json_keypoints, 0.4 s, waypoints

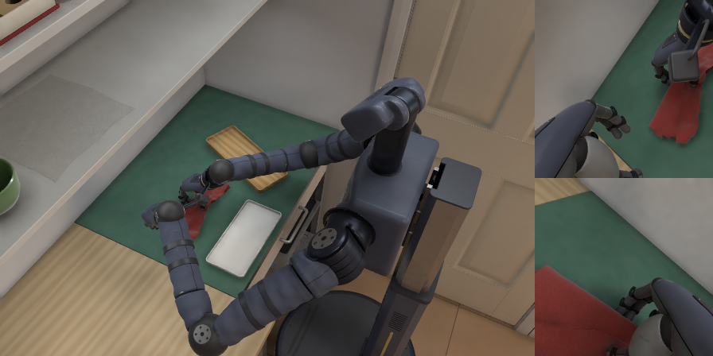R 604 14 816, 1 1 -100, 100 1 1, 37, tips 14 17 125, 24 69 125, 6 69 125, -10 40 66, -21 39 60. L 569 197 920, 0 0 -100, -87 50 0, 48, tips 15 -15 125, 23 -78 126, 6 -78 125, -10 -40 66, -22 -39 60. Base. Camera -54 845 2105, 29 -60 -74, -89 -45 2
{"right": {"points": [603.2, 13.2, 935.6, 575.8, 13.7, 815.3, 632.8, 14.0, 815.8], "thumb": [14.4, 17.1, 124.7], "index": [23.9, 69.3, 125.3], "middle": [6.2, 68.9, 125.3], "ring": [-9.9, 40.0, 65.8], "little": [-21.3, 39.3, 59.7]}, "left": {"points": [569.4, 196.7, 1039.9, 539.7, 213.8, 919.9, 598.9, 179.9, 919.8], "thumb": [15.0, -15.3, 124.7], "index": [23.3, -78.4, 125.7], "middle": [6.5, -78.4, 125.2], "ring": [-9.7, -40.1, 66.3], "little": [-21.7, -39.4, 59.5]}, "base": [0.0, 0.0, 0.000]}

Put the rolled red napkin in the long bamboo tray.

{"right": {"points": [604.3, 12.9, 934.1, 587.6, 13.1, 814.0, 622.4, 13.0, 814.2], "thumb": [14.6, 19.9, 123.9], "index": [23.9, 61.3, 125.3], "middle": [6.2, 60.9, 125.3], "ring": [-10.0, 39.8, 65.9], "little": [-20.7, 39.5, 59.5]}, "left": {"points": [569.9, 196.3, 1039.3, 540.2, 213.5, 919.4, 599.2, 179.6, 919.3], "thumb": [14.8, -14.8, 124.6], "index": [23.3, -78.6, 125.8], "ring": [-9.8, -40.2, 65.5], "little": [-21.6, -39.4, 59.7]}}
